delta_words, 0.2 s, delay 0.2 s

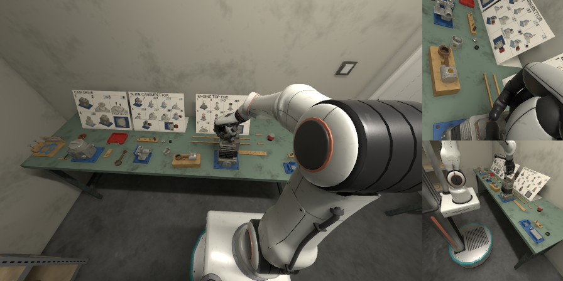R 74 597 517, 7 100 -7, -74 9 66, 0, tips 24 55 155, 26 79 157, 9 62 95, -14 58 84, -30 57 76. Base. Head 3 49. Camera 1632, 0 76 65, 100 0 0

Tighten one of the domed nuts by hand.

R up 9 tipnear 3 ccw 19 tipright 4 open 6t500492500i499508500m500500506r500500503l500499504 B500500500 E501500
